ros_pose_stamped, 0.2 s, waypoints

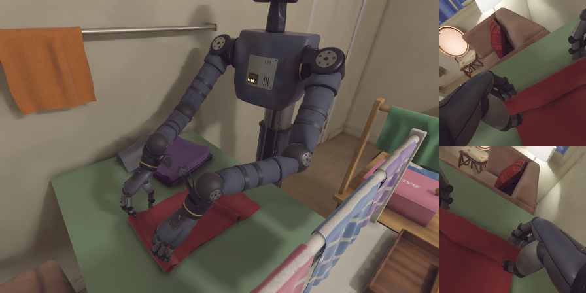R 663 -70 862, 3 18 -98, 99 -17 0, 37, tips 15 21 125, 21 73 125, 4 73 125, -13 73 122, -27 75 110. L 687 98 862, -4 -17 -98, -98 17 1, 36, tips 15 -21 124, 21 -72 126, 4 -72 125, -12 -73 121, -28 -75 109. Base. Camera 918 458 1441, -66 -54 -53, -64 76 3
right_pose: {position: {x: 0.6635, y: -0.0695, z: 0.8620}, orientation: {x: -0.763, y: -0.641, z: -0.067, w: 0.059}}
right_gripper: {position: 0.0369}
right_thumb: {thumb_x: 0.0152, thumb_y: 0.0209, thumb_z: 0.1246}
right_index: {index_x: 0.0207, index_y: 0.0727, index_z: 0.1255}
right_middle: {middle_x: 0.0045, middle_y: 0.0727, middle_z: 0.1250}
right_ring: {ring_x: -0.0129, ring_y: 0.0733, ring_z: 0.1217}
right_little: {little_x: -0.0272, little_y: 0.0753, little_z: 0.1095}
left_pose: {position: {x: 0.6869, y: 0.0976, z: 0.8625}, orientation: {x: 0.641, y: -0.763, z: 0.054, w: 0.069}}
left_gripper: {position: 0.0361}
left_thumb: {thumb_x: 0.0148, thumb_y: -0.0212, thumb_z: 0.1243}
left_index: {index_x: 0.0212, index_y: -0.0723, index_z: 0.1256}
left_middle: {middle_x: 0.0041, middle_y: -0.0722, middle_z: 0.1253}
left_ring: {ring_x: -0.0123, ring_y: -0.0726, ring_z: 0.1214}
left_little: {little_x: -0.0279, little_y: -0.0755, little_z: 0.1094}
base: {forward: 0.0000, left: 0.0000, turn_left: 0.000}

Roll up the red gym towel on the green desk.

right_pose: {position: {x: 0.6878, y: -0.0737, z: 0.8489}, orientation: {x: -0.763, y: -0.640, z: -0.069, w: 0.057}}
right_gripper: {position: 0.0380}
right_thumb: {thumb_x: 0.0151, thumb_y: 0.0210, thumb_z: 0.1245}
right_index: {index_x: 0.0206, index_y: 0.0733, index_z: 0.1255}
right_middle: {middle_x: 0.0045, middle_y: 0.0734, middle_z: 0.1249}
right_ring: {ring_x: -0.0129, ring_y: 0.0736, ring_z: 0.1218}
right_little: {little_x: -0.0270, little_y: 0.0752, little_z: 0.1095}
left_pose: {position: {x: 0.7109, y: 0.0941, z: 0.8491}, orientation: {x: 0.642, y: -0.762, z: 0.055, w: 0.067}}
left_gripper: {position: 0.0359}
left_thumb: {thumb_x: 0.0147, thumb_y: -0.0214, thumb_z: 0.1242}
left_index: {index_x: 0.0212, index_y: -0.0718, index_z: 0.1256}
left_middle: {middle_x: 0.0040, middle_y: -0.0722, middle_z: 0.1253}
left_ring: {ring_x: -0.0123, ring_y: -0.0725, ring_z: 0.1214}
left_little: {little_x: -0.0279, little_y: -0.0753, little_z: 0.1094}
base: {forward: -0.0001, left: 0.0000, turn_left: 0.000}
